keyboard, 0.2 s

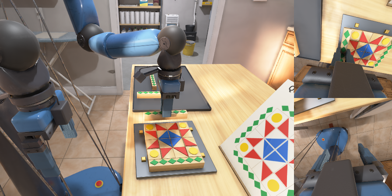R -182 298 271, 10 99 0, 2 0 -100, 94. L 65 336 473, 0 100 0, 10 0 -100, 19. Base. Camera 406, 1 52 85, 100 -1 0

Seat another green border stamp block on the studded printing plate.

L> f3 x11
